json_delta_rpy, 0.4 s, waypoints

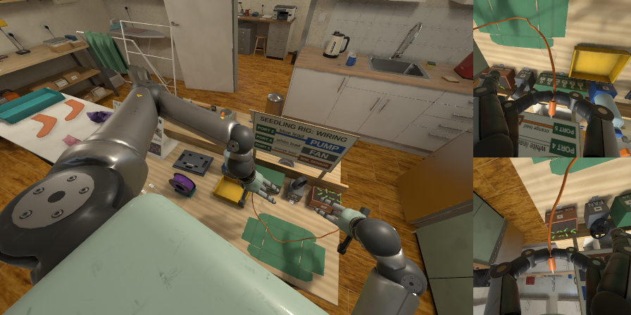R 488 -190 253, 55 -5 -83, 5 100 -3, 1, tips 0 -13 129, 23 93 136, 0 6 131, -23 93 136. L 416 143 256, 28 -14 -95, -10 98 -17, 0, tips 0 12 129, 23 -86 141, 0 -6 131, -23 -86 141. Base. Camera 118 42 836, 53 34 -78, 53 -85 0

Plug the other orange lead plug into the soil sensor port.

{"right": {"position": {"x": 15.6, "y": 3.2, "z": -62.5}, "rotation": {"roll": 0.2, "pitch": 10.9, "yaw": 3.3}, "grip": 0.00, "thumb": {"thumb_x": 0.0, "thumb_y": 3.6, "thumb_z": -2.2}, "index": {"index_x": 0.0, "index_y": -0.3, "index_z": 0.5}, "middle": {"middle_x": 0.0, "middle_y": -6.3, "middle_z": -3.5}, "ring": {"ring_x": 0.0, "ring_y": -0.3, "ring_z": 0.5}}, "left": {"position": {"x": 23.6, "y": -11.0, "z": -63.5}, "rotation": {"roll": 2.5, "pitch": 5.4, "yaw": 0.5}, "thumb": {"thumb_x": 0.0, "thumb_y": -3.9, "thumb_z": -2.2}, "index": {"index_x": 0.0, "index_y": 0.0, "index_z": 0.3}, "middle": {"middle_x": 0.0, "middle_y": 6.7, "middle_z": -4.0}, "ring": {"ring_x": 0.0, "ring_y": 0.1, "ring_z": 0.1}}, "base": {"forward": -0.1, "left": -0.3, "turn_left": 0.0}}
